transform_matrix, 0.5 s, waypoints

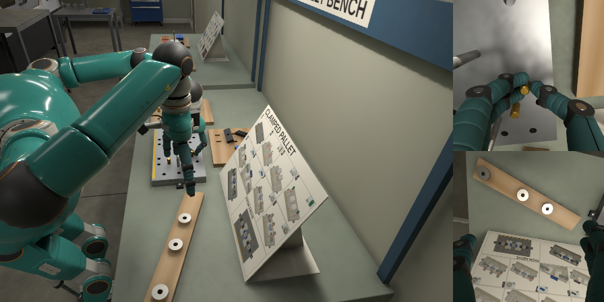R 361 -409 260, 0 0 -100, 0 100 0, 126, tips 0 -75 146, 12 74 147, -12 74 147. L 498 -62 48, 0 0 -100, 90 -43 -1, 3, tips 0 10 146, 12 -8 147, -12 -12 147. Base. Camera 235 -921 663, 35 75 -56, 92 -40 3
right matrix: -1.000 0.001 0.003 0.361 0.001 1.000 -0.001 -0.409 -0.003 -0.001 -1.000 0.260; gripper: 0.126; thumb: 0.000 -0.075 0.146; index: 0.012 0.074 0.147; middle: -0.012 0.074 0.147
left matrix: 0.428 0.904 -0.004 0.498 0.904 -0.428 0.004 -0.062 0.002 -0.005 -1.000 0.048; gripper: 0.003; thumb: 0.000 0.010 0.146; index: 0.012 -0.008 0.147; middle: -0.012 -0.012 0.147
base: 0.000 0.000 0.000

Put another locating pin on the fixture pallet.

left gripper: 0.031; thumb: 0.000 0.025 0.146; index: 0.012 -0.024 0.147; middle: -0.012 -0.024 0.147
